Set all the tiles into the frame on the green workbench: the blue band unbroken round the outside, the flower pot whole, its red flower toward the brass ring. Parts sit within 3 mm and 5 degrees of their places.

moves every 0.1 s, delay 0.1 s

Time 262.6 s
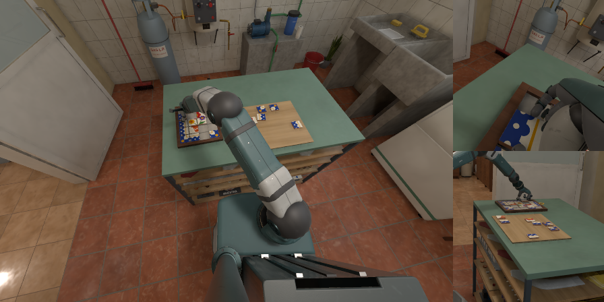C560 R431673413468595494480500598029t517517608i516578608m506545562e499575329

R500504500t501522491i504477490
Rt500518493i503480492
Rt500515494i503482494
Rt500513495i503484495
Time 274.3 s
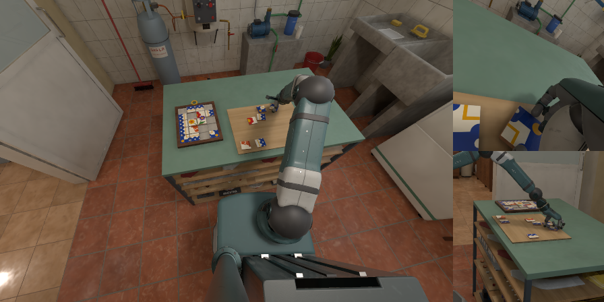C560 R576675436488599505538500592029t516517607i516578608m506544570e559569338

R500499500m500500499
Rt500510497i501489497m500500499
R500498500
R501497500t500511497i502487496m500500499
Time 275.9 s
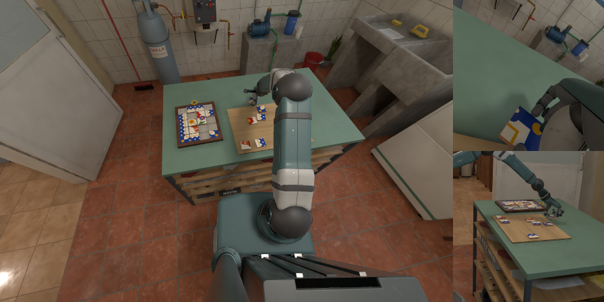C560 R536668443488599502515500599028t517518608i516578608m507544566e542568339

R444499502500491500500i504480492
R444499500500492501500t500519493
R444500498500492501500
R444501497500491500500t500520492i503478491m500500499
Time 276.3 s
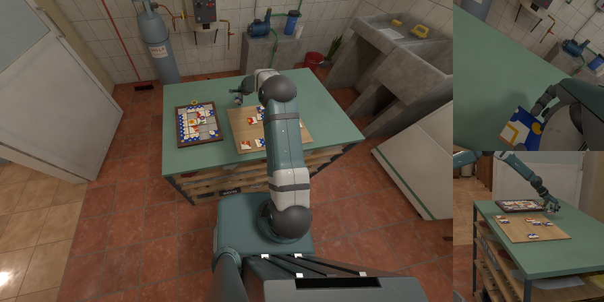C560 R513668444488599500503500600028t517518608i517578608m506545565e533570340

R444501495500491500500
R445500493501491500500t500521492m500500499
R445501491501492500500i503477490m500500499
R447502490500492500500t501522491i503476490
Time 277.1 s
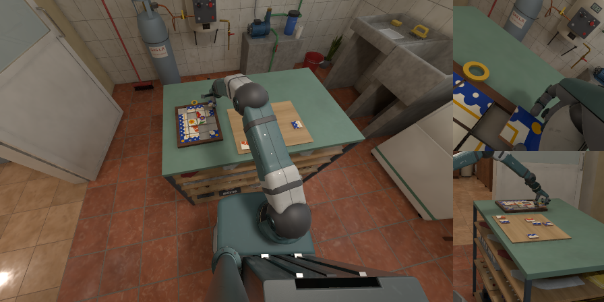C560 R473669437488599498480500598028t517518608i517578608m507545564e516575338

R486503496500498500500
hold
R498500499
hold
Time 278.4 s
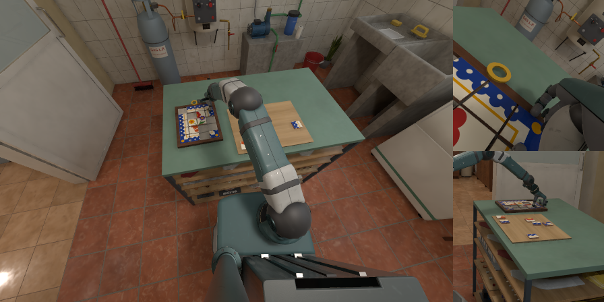C560 R470674436491600498475500597028t517518608i516578608m507545563e514578339

Rt499512495i502485495
R500501500t499511495i502486495
Rt499510496i501487496
Rt499509497
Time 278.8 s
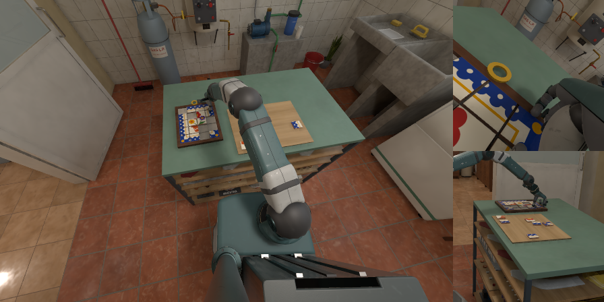C560 R470674436491600497475500597028t517518607i516579609m507545563e514578339

Rt499507498i501490497
Rt500503499i501497499
R501500500t500499500i500501502
Rt500497502i500504505
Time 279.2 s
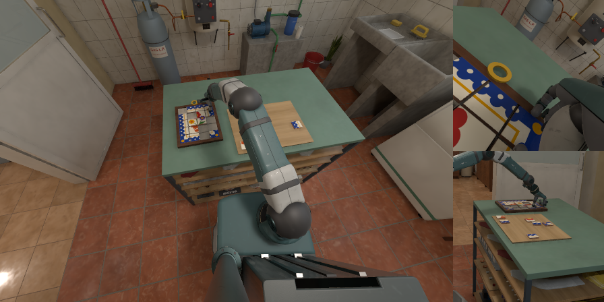C560 R470674436491600497475500597029t517518607i516578608m507545563e514578339

Ri500505507
Rt500496504
Rt500498502
Ri499507503
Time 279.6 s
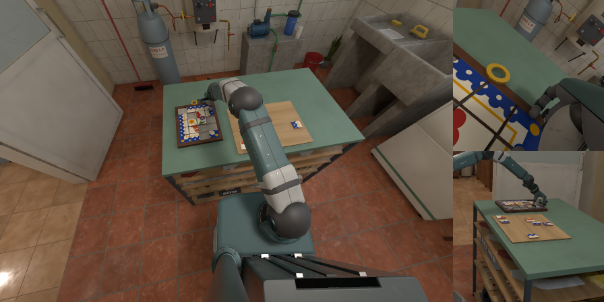C560 R470673436490600498475499597032t516514611i517578614m507545563e514578339

Ri499508503
R500503500i499510503
R500501501i499511503
R504497502499501500500i499512503
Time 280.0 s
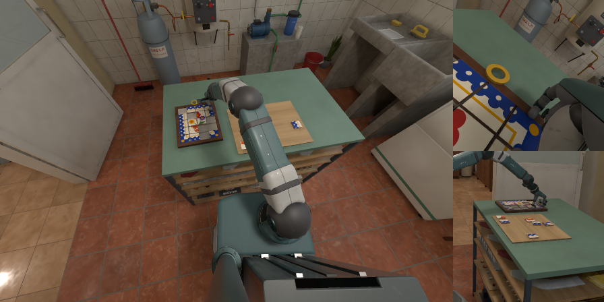C560 R470673436490600498475499597033t517514611i516579615m507545563e514577339

R511493503500504501500i499512502
R526491504500508503500t499499501i499507500m500500501
R540490504501512505500t499500498i499493493m500499512
R550492504502515506500i500491493
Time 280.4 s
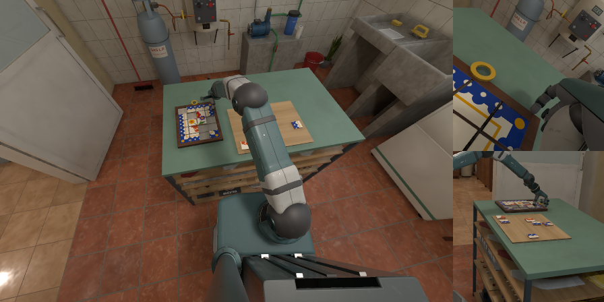C560 R479669437486599500485498599037t516513611i515587616m507544566e519572338

R554495503502516507500t499501500i500494500m500500508
R556496502502516507500t500508499i501491501m499500500
R558497500503516507500t500500499i500498498m500500501
R558498498503517507500m500500501
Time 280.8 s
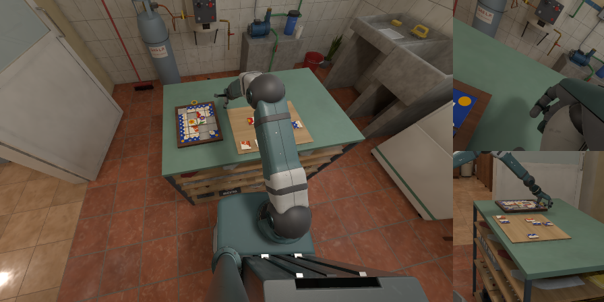C560 R501667438477597508509494599027t515518609i516577613m506543573e529566336

R558498496503517508500t500496500i500503497
R557499494503517508500
R557499492504516507500
R557500490504516507500
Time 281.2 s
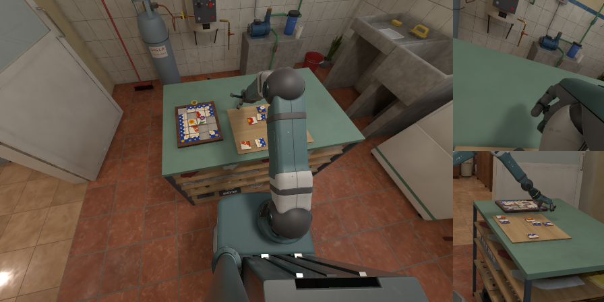C560 R521667437469594518531492595032t515514609i516580610m506544574e536562335

R557500488504517507500
R556500486504517508500
R555500484505517508500
R555501482505516507500
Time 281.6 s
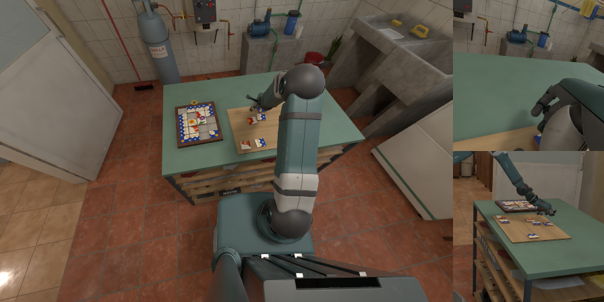C560 R544666432465588531553491584032t515514609i516580610m506544574e545558332

R554501481505516507500
R553502479506516507500
R552503477506517508500
R550502475506517508500
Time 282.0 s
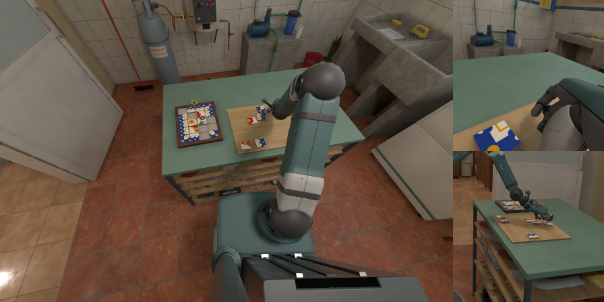C560 R568667424465580549575492566032t515514609i516580610m506544574e557556329

R549502473507516507500
R548503472507516507500
R546504471507516507500
R544505469507515506500
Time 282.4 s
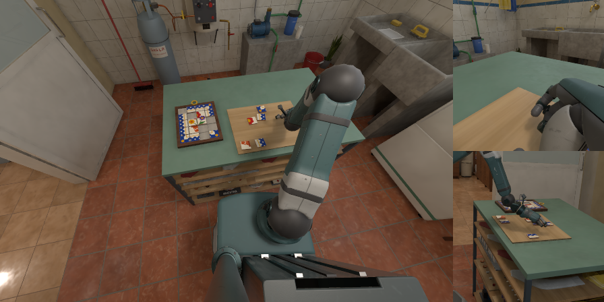C560 R588667413470571564588496546032t515514609i516580610m506544574e565555326

R541505469507514506500
R535506473507513505500
R527506479506510504500
R518506485503507503500
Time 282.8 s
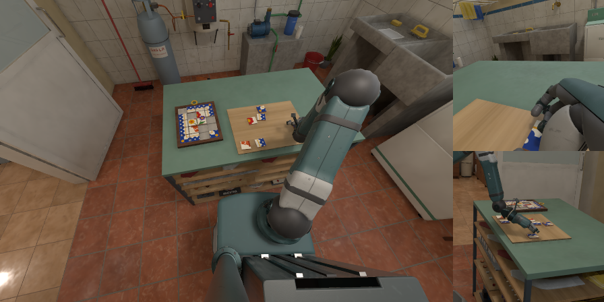C560 R601669403477563574595499531032t515514609i516580610m506544574e571557325

R511505491502504502500
R505503495
hold
hold
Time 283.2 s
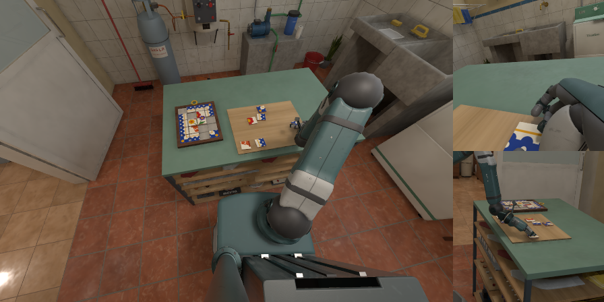C560 R605671400479560577597500526032t515514609i516580610m506544574e575558325

hold
R500505501501500500500
R500510502502500500500
R500511502
R500508502
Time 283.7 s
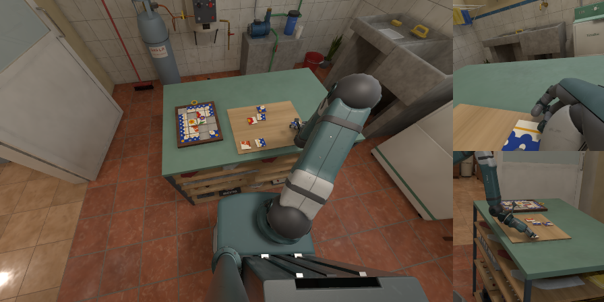C560 R605673401479559578597500526032t515514609i516580610m506544574e575560326

R500504501
R499504500
R499504500500500501500
Rt501504498i501496498
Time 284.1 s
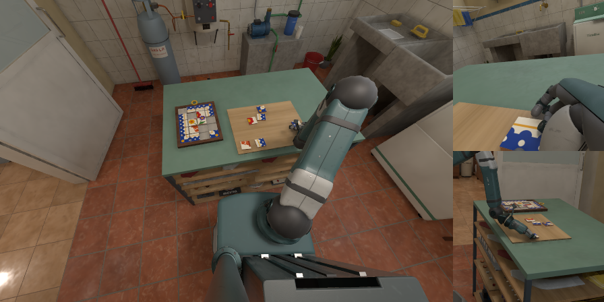C560 R605674401480559578597499526032t515514609i516580610m506543574e576562327

Rt500506499i500494499m500500499
Rt501514498i502487497m500500497
Rt501520495i503482494m500500497
R498503501499500501500m500500497
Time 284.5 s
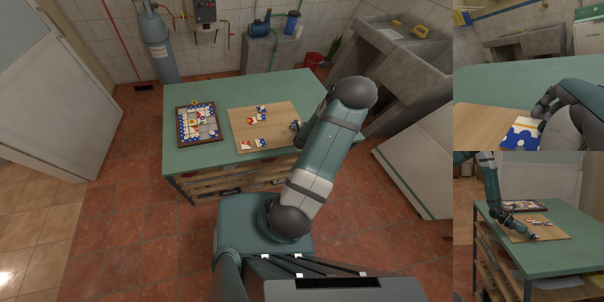C560 R605674401480559578597499526029t516516608i516576609m506543573e576562327

R498503501496499500500t502522493i503481493m501500497
R498503501492497499500t502521491i503482491m501500497
R499502502488495497500t501518493i502485493m500500497
R498502502486493496500t499516494i501486494m500500497
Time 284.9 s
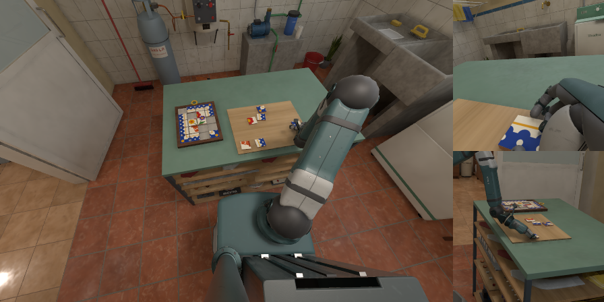C560 R605674401479563574596499528029t517516609i517576608m506544569e576561326

R499501502485492496500m500500497
R499501502485491495500t497511496i501489497m500500497
R499501502486490494500t497508497i501491498m500500497
R499501502487490494500t497507497i501493498
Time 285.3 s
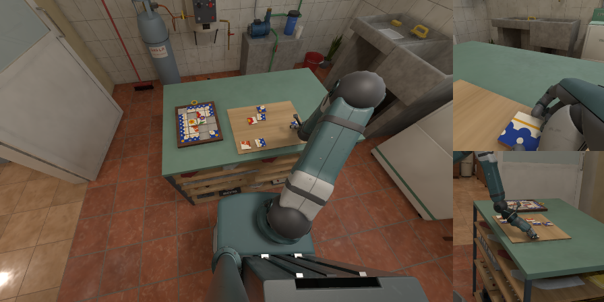C560 R605675401476580555592499540028t518517608i516577608m506544565e574556323

R499501502487489494500t497505498i501494499m500501498
R499501502487488494500i501495499
R498501501488488493500t498504498
R498501501489487493500
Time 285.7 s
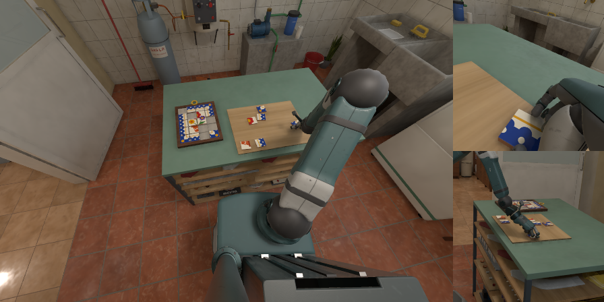C560 R605675401477589539586500552029t517517607i516578608m506545563e573555322

R498501501490487493500
R499501502491488493500
R499501502493489494500t499506498i501492498
R498501501494491495500t500505499i501494499
